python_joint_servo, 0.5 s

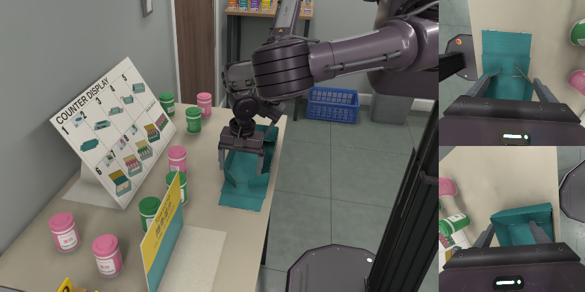R joints 88 23 -121 110 -62 -34 95, 432 -89 62, 37 -6 -93, -91 17 -37, 76. L joints 86 34 -114 101 -64 -8 64, 437 140 62, 1 -1 -100, 100 -2 1, 95. Torso joints 842. Base. Camera 295 965 712, 20 -80 -57, -97 -24 0
right.servo_j([1.531, 0.394, -2.105, 1.911, -1.086, -0.593, 1.661])
right.gripper.move(0.076)
left.servo_j([1.510, 0.601, -1.987, 1.758, -1.121, -0.142, 1.113])
left.gripper.move(0.095)
torso.move(0.842)
base.move(0.000, 0.000, 0.000)

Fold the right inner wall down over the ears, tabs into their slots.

right.servo_j([1.493, 0.378, -2.162, 1.930, -1.095, -0.760, 1.753])
right.gripper.move(0.093)
left.servo_j([1.494, 0.599, -1.996, 1.756, -1.112, -0.149, 1.112])
left.gripper.move(0.090)
